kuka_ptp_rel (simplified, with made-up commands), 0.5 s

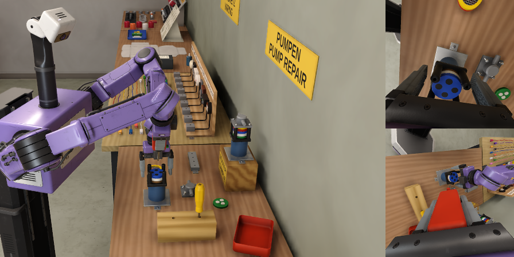R joints 129 39 73 86 2 -104 60, 469 -87 345, -20 52 -83, -28 78 56, 46. L joints 129 35 54 122 -45 -78 29, 398 106 105, 0 1 -100, 91 42 0, 92. Torso joints 728. Base. Camera 814 -1217 938, -19 88 -43, 97 23 4

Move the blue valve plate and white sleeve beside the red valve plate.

R: PTP_REL {A1 -0.04, A2 0.08, A3 -0.01, A4 -0.03, A5 0.02, A6 -0.06, A7 -0.06}
R: GRIP(36.0)
L: PTP_REL {A1 -0.22, A2 -2.18, A3 0.62, A4 -1.60, A5 1.02, A6 0.22, A7 0.17}
